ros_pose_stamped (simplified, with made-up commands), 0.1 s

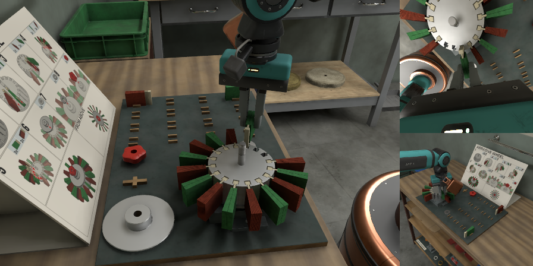R 673 136 116, 0 0 -100, 96 -27 0, 13. Camera 755 647 441, 2 -82 -57, -100 -1 -1
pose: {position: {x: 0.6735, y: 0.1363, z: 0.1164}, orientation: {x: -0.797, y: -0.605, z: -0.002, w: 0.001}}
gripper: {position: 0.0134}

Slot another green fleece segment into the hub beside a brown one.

pose: {position: {x: 0.6735, y: 0.1363, z: 0.0972}, orientation: {x: -0.797, y: -0.605, z: -0.002, w: 0.001}}
gripper: {position: 0.0004}
